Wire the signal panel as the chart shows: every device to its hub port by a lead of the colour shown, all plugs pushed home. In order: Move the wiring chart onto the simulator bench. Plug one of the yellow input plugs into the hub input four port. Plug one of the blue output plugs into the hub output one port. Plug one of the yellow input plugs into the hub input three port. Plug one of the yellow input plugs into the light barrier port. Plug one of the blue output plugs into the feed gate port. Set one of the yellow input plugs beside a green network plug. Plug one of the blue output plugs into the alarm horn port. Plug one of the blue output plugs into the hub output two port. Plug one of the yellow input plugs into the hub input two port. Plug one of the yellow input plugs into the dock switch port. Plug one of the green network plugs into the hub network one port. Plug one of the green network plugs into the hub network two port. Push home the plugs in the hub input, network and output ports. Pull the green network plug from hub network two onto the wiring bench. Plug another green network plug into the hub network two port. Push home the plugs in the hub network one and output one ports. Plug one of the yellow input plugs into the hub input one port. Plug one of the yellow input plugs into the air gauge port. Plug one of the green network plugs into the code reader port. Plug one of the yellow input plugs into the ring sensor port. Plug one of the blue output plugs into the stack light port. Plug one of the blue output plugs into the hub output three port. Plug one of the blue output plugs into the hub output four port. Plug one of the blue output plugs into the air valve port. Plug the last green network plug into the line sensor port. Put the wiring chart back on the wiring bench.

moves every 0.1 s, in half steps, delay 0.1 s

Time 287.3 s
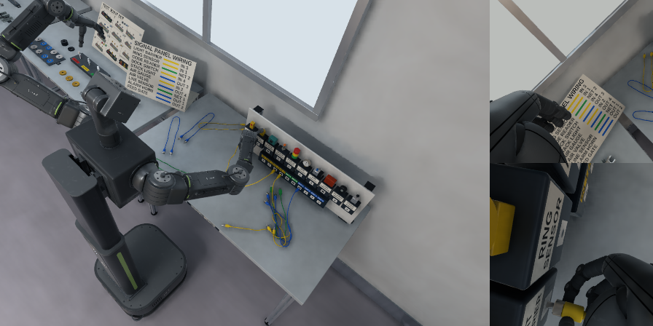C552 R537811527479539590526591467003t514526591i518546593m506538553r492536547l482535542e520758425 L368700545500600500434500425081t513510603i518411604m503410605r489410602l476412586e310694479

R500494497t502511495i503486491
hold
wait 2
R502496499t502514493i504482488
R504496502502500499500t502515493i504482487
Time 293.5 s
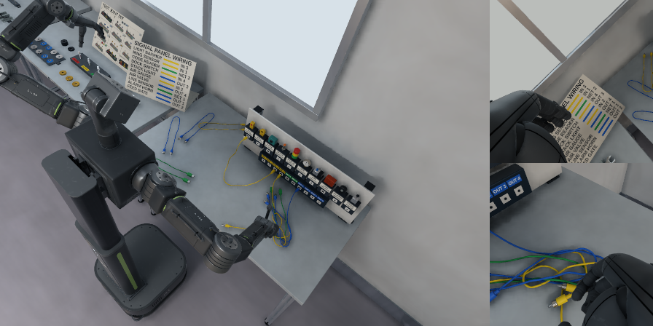C552 R563815407479573565587544478014t514520590i514558591m505537563r492534556l482533550e509730341 L368700544500600500434500425081t513510603i518411604m503410605r489410602l476412586e311694479

R518504433
hold
hold
R502498496499500498500
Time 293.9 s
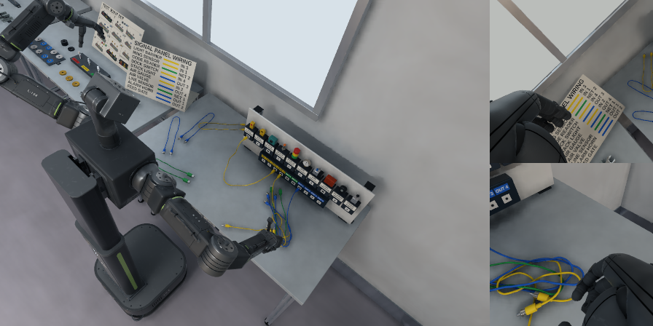C552 R566816396482575564591538482014t514520590i514558591m505537563r492534556l482533550e506728338 L368700544500600500434500425081t513510603i518411604m503410605r489410602l476412586e311694479

hold
hold
hold
hold
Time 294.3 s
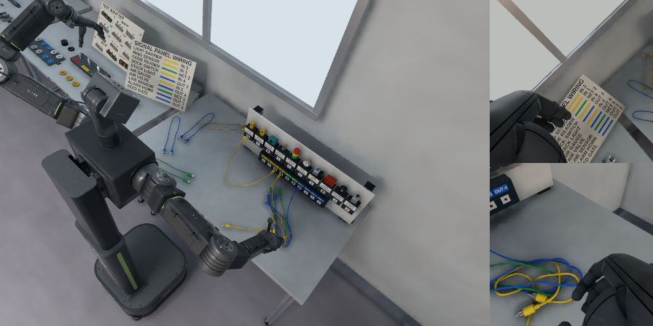C552 R566816396482575564591538482014t514520590i514558591m505537563r492534556l482533550e506728337 L368700544500600500434500425081t513510603i518411604m503410605r489410602l476412586e311694479

B500495500
B500487500
B500477500
B501467500
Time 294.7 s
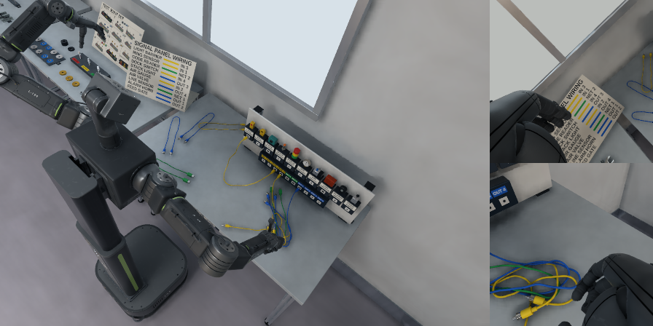C552 R568816394482575563591537481014t514520590i514558591m505537563r492534556l482533550e507728336 L370700543500600499434500425081t513510603i518411604m503410605r489410602l476412586e312694478

B501458500
B501451500
B500445499
B500440499
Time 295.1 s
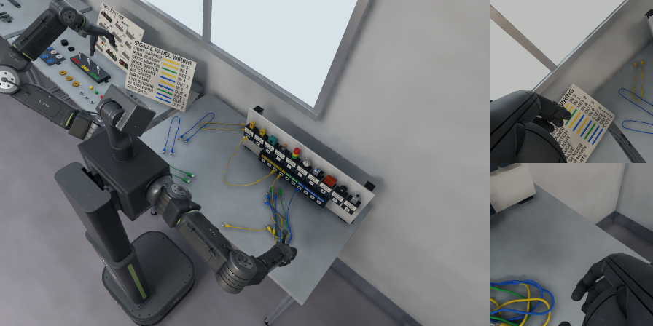C552 R582816382482575564591537481014t514520590i514558591m505537563r492534556l482533550e520728326 L384700530500600500434500425081t513510603i518411604m503410605r489410602l476412586e325694467

B501436500
B501434500
B501433500
B501435499
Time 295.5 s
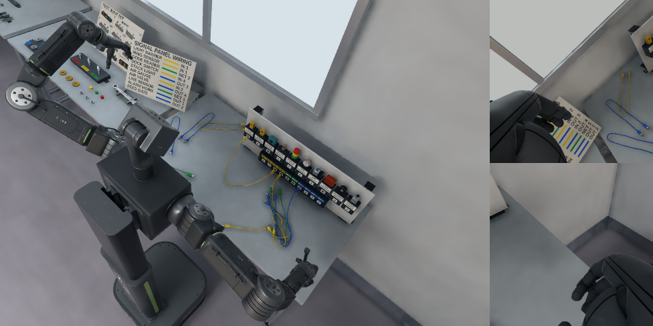C552 R602816364482575564591537481014t514520590i514558591m505537563r492534556l482533550e539728308 L404700513500600500433500425081t513510603i518411604m503410605r489410602l476412586e344694451

B501437499
B500441499
B500446500
B500453500
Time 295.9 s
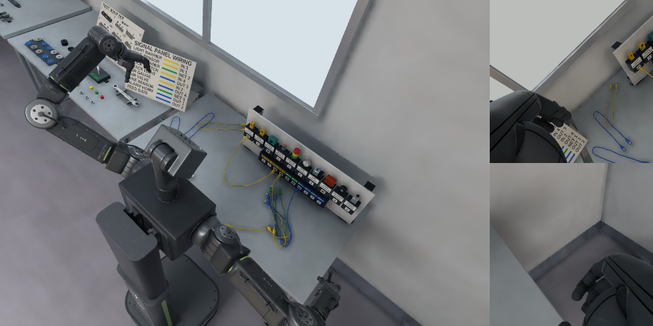C552 R621817347482575564591538481014t514520590i514558591m505537563r492534556l482533550e558728291 L425700496500600500433500426081t513510603i518411604m503410605r489410602l476412586e364694434

B501461500
B501470500
B500479500
B500489500
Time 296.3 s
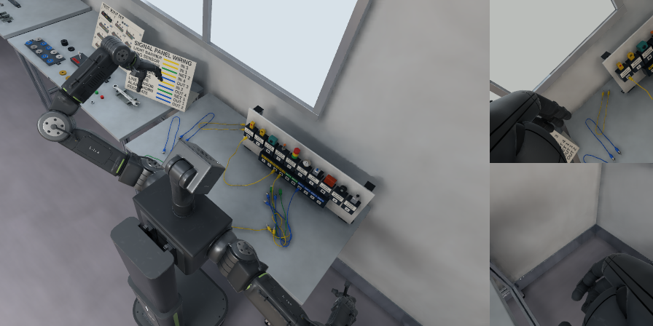C552 R633817337482575564591538481014t514520590i514558591m505537563r492534556l482533550e571728280 L436700486500600500433500426081t513510603i518411604m503410605r489410602l476412586e377694423

hold
hold
hold
hold
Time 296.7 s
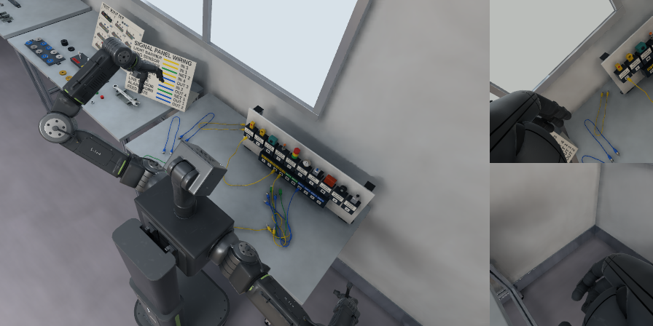C552 R633816336482575564591537481014t514520590i514558591m505537563r492534556l482533550e573728278 L436700485500600500433500425081t513510603i518411604m503410605r489410602l476412586e379694421

hold
hold
hold
hold
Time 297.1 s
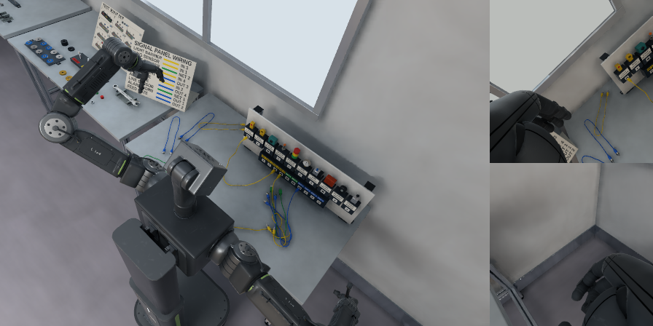C552 R634816336482575564591538481014t514520590i514558591m505537563r492534556l482533550e573728278 L437700485500600500433500426081t513510603i518411604m503410605r489410602l476412586e379694421

hold
R495502510500498503500
R480516544501494510500
R453536601500486521500
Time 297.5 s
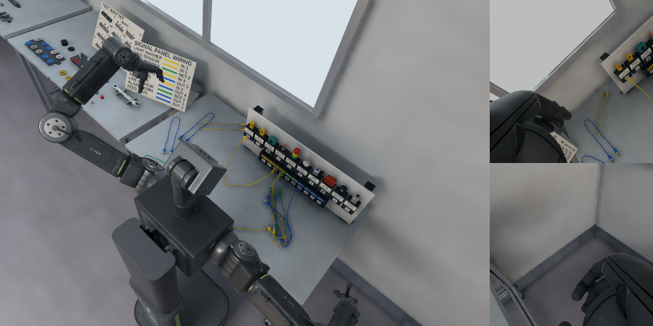C552 R633816337481575564591538481014t514520590i514558591m505537563r492534556l482533550e573728278 L437700485500600500433500426081t513510603i518411604m503410605r489410602l476412586e379694421

R420554667495476531500
R389558721489468536500
R370550748482466532500e589578627
R366530747479466519500e585568647
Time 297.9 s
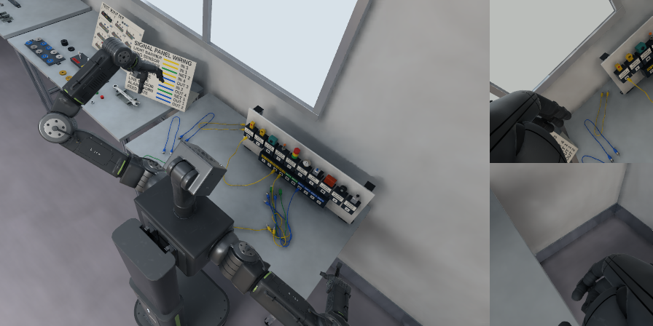C552 R621824361462572558585552491014t514520590i514558591m505537563r492534556l482533550e581735286 L437700485500600500433500425081t513510603i518411604m503410605r489410602l476412586e379694421

R380508721477472504500e572550647
R404490676481478493500e554530631
R433486621488486489500e535518600
R461488567
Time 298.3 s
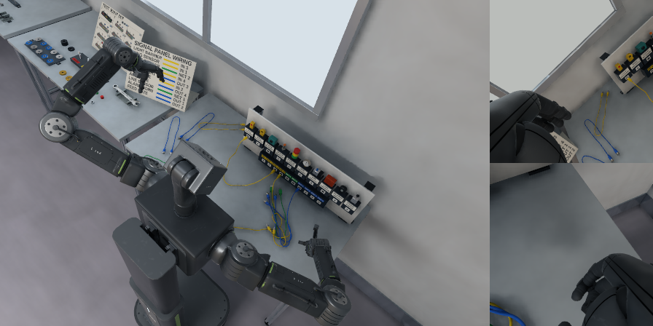C552 R604827394451576544583555497014t514520590i514558591m505537563r492533556l482533550e593744307 L437700486500600500433500426081t513510603i518411604m503410605r489410602l476412586e379694421

hold
R494496508
hold
hold
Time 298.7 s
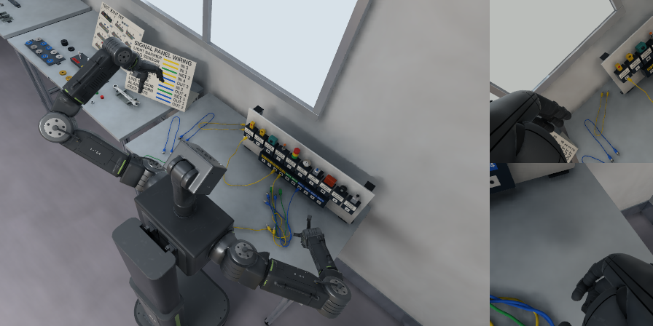C552 R600826399453578542585552499014t514520590i514558591m505537563r492533556l482533550e595745314 L437700485500600500433500426081t513510603i518411604m503410605r489410602l476412586e379694421

hold
hold
hold
R497498503
R486494523499498496500
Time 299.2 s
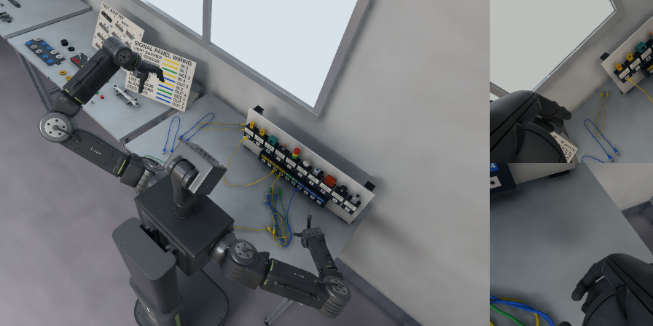C552 R600826400453578542585553499014t514520590i514558591m505537563r492533556l482533550e595745314 L437700486500600500433500426081t513510603i518411604m503410605r489410602l476412586e379694421

R468482560497494487500e513502560
R447464606496490474500e519498603
R427438647501490459500e521482644
R414410675510492445500e512472676
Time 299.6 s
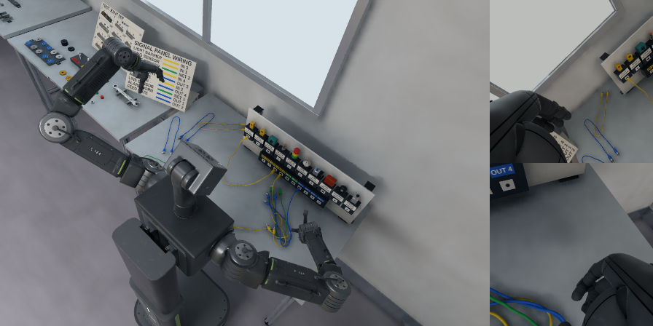C552 R597824406456580539587548500014t514520590i514558591m505537563r492533556l482533550e596745321 L437700485500600500433500425081t513510603i518411604m503410605r489410602l476412586e379694421

R405382683525494435500e500454684
R403368671538496434500e485444679
R411372640543496443500e477444649
R429398598538496458500e475454610
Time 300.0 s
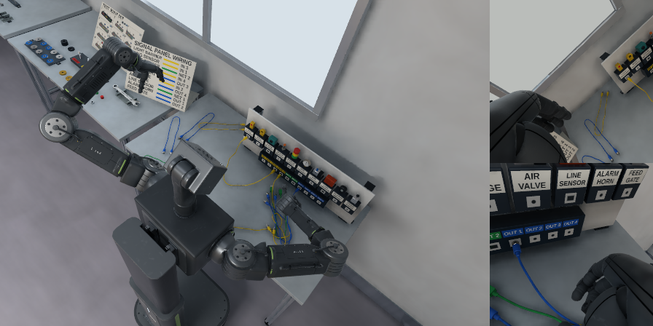C552 R585810433479587544598520506014t514520590i514558591m505537563r492533556l482533550e598740347 L437700486500600500433500425081t513510603i518411604m503410605r489410602l476412586e379694421

R456434555526496475500
hold
R493488507
hold
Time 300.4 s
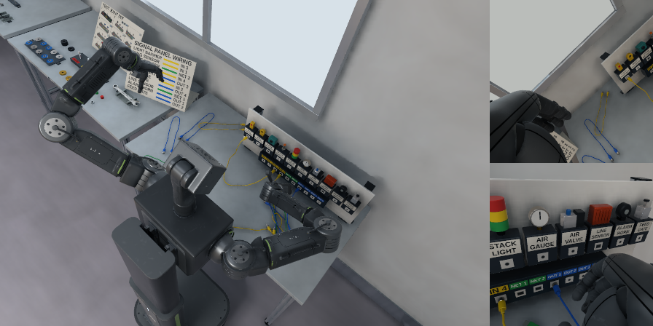C552 R577797446494582557600500510014t514520590i514558591m505537563r492533556l482533550e595734361 L436700486500600500433500426081t513510603i518411604m503410605r489410602l476412586e379694421

R499498499
hold
R499500499
R497530503
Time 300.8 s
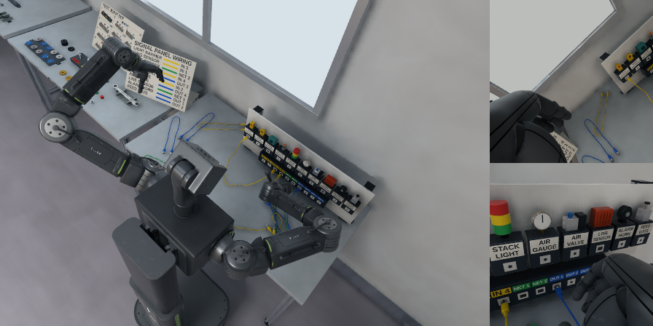C552 R577796447494581558599500510014t514520590i514558591m505537563r492533556l482533550e595734361 L436700486500600500433500426081t513510603i518411604m503410605r489410602l476412586e379694421

R495566510e489540523
R492600515e481560536
R489618518e475580535
R487626519e472600525
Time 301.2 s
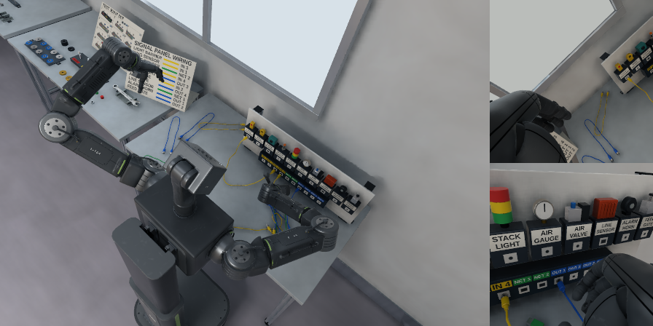C552 R576804448494581558599500510014t514520590i514558591m505537563r492533556l482533550e593739364 L436700485500600500433500426081t513510603i518411604m503410605r489410602l476412586e379694421

R486626518e467616514
R489628515e461622505
R491628511e455626494
R494616505e456614486
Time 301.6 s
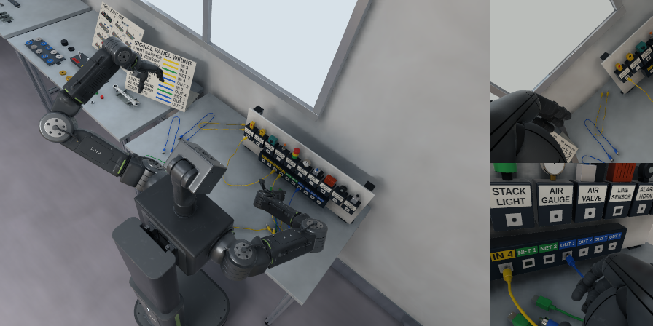C552 R574823452494581558599500510014t514520590i514558591m505537563r492533556l482533550e589754367 L436700486500600500433500426081t513510603i518411604m503410605r489410602l476412586e379694421

R497596500e460596482
R499564496e470566484
R500536494
hold
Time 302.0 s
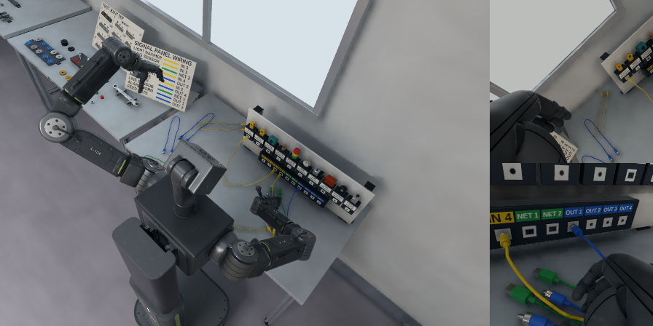C552 R573838453494581558599500510014t514520590i514558591m505537563r492533556l482533550e583769365 L436700486500600500433500426081t513510603i518411604m503410605r489410602l476412586e379694421

hold
hold
hold
R494502521502490496500
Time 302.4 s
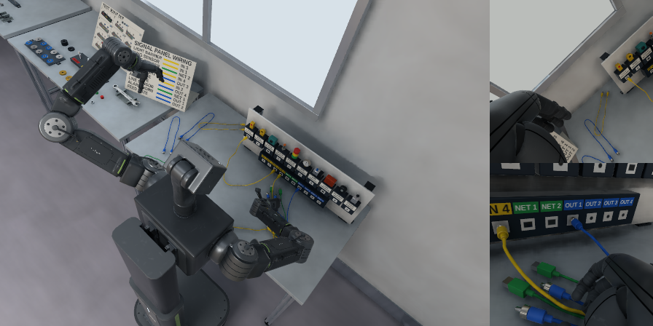C552 R573840453494581558599500510014t514520590i514558591m505537563r492533556l482533550e582772365 L436700486500600500433500426081t513510603i518411604m503410605r489410602l476412586e378694421

R489506542502480493500
R485514553503474492500
R486520547502476493500
R491528532
